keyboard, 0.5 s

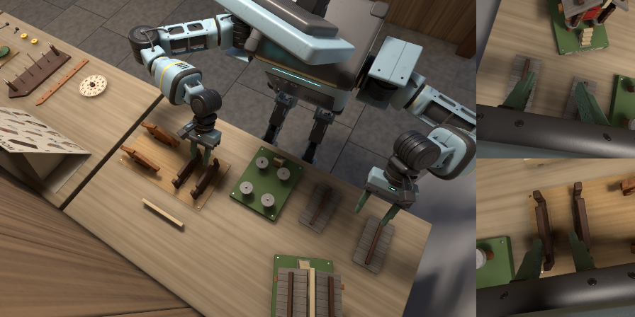R -173 850 430, -22 88 -42, -88 1 48, 38. L 317 763 207, -27 84 -48, -87 0 49, 60. Base. Camera 969, -5 89 45, 100 5 0

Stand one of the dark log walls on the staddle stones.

R> a52 f17 w2 e2
